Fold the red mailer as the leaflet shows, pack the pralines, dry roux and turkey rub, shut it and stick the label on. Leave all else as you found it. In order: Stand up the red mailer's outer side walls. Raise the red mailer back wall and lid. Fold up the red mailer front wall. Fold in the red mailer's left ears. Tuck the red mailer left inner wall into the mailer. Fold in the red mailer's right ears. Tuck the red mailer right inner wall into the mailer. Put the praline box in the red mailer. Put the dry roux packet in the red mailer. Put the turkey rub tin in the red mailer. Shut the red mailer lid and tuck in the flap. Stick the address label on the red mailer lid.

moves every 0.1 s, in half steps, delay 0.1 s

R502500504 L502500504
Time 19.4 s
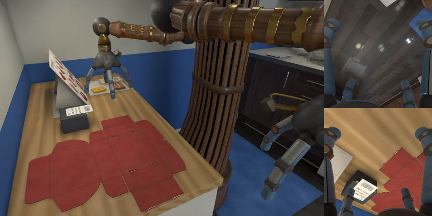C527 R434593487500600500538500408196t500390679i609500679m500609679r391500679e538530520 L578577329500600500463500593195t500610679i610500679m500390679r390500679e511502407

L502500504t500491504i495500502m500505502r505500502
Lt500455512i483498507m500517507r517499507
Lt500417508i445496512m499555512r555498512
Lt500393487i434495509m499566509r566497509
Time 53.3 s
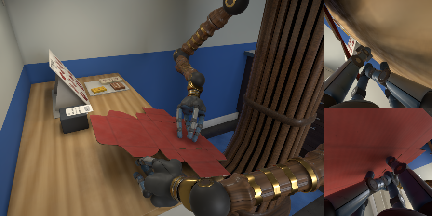C527 R529624431480561423528428436000t500527661i531508689m499535690r469504690e534577589 L488620373447545572538588472000t500473661i532495690m499465690r476497688e626568353

L485478551523510517500e449512532
Ri503487501 L493484530515508510500m501503500e459504521
L500496513t500499499m501505499e472498510
Rr496494501 Le480494503
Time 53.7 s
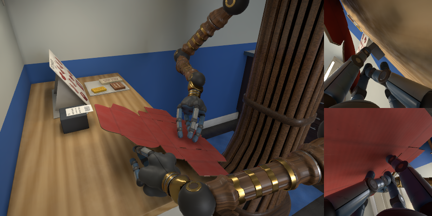C527 R529624431480560423528428436000t500527661i533506690m499535690r471504689e535577589 L485617382448531580528594482000t500473661i532495690m499464691r476497688e620571358

Ri502488501r496493501 Lm501506499
Rr495493501 Lt500496496m501506499
L502500501
Ri504488501r494493501 Lm501505498
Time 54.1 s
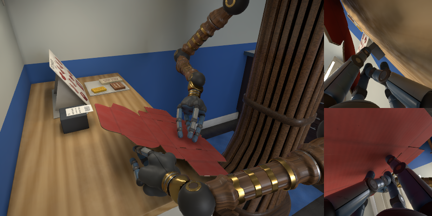C527 R529624431480560423527428437000t500527661i533505690m499535690r471504689e535577589 L485617382448531580529594482000t500474661i532495690m499465691r476497688e620571359

Ri503488500 L501500498
Ri501489500 Lt500498498m501506497
Rr494493502 Lt500496497m501506498
Ri503489500r494492502 Lm501503499
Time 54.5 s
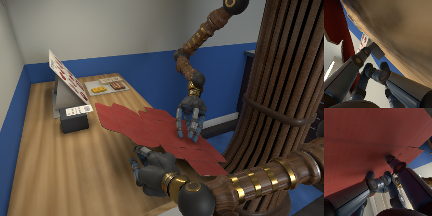C527 R529624431480560423528428437000t500527661i533505690m499535690r470504689e535577589 L485617381448531580528594482000t500473661i532495690m499468689r476497688e619571358

Rr495492501 Lt500501500m501501500
R493514501507500495500r493492502 Lt500500499
R491514500513500484500i502490500 Lm500501500
R490514497515500476500i501490500r492492502 Lt500498498m500502499
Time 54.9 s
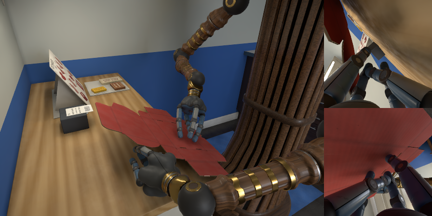C527 R529624431481562424526428435000t500527661i533504689m499535690r470504689e534577589 L485616382448531580528594482000t500473661i532495690m499467689r476497688e619571358

R488514496516500474500i500491500r494491501 L502502501
R488514496518500474500r495490501
R488516496518500474500r491490501 Lm501500500
R491518495517498473500i499493500r490488502
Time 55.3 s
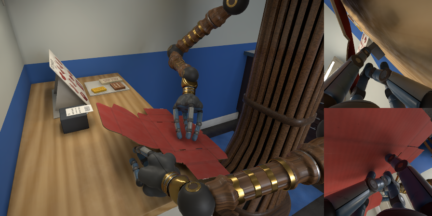C527 R528623431493571430513431429000t500527661i534502690m499535690r471507689e524570585 L485617382448531580529594482000t500473660i532495690m499468688r476497688e619571359

R493518496517498473500i499494500r488487502
R493516496518500474500i498495500r489486502 L504500502501500503500
R494516495518500474500r489485502 L504500502503502504500m501501500
R494514495517498473500i498496500r487484503 L506494510507508504500m501502500
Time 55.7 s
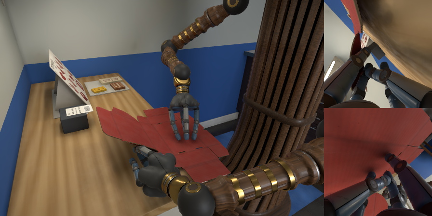C527 R527623430507577437500437423000t500527661i534502690m499535690r471507688e514562579 L485617382448530580528594482000t500473660i532495690m499467689r476497688e619571359

R496514495516498474500i497498500 L511482526514514507500m501502501
R499516497513498480500i499504500r485483504 L520478540518520509500i498499499m501503500
Ri499506499r484482504 L526478545516522508500i503497500m501506498
R509520500505502496500i503505500r482481504 L532482546507524504500i508497501m500503498e464486504
